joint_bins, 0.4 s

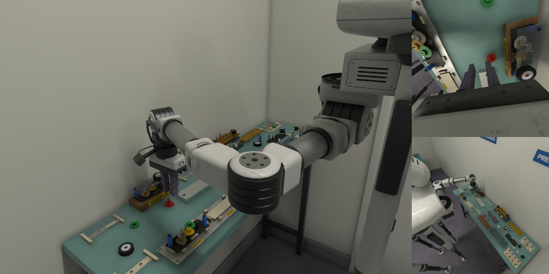R joints -87 87 88 110 92 93 67, 639 248 876, 0 0 -100, 100 0 0, 24. Torso joints 617. Base. Camera 85 733 1347, 59 -71 -39, -78 -62 -5

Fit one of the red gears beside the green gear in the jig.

144 123 136 115 136 121 125 55 128 128 128 128
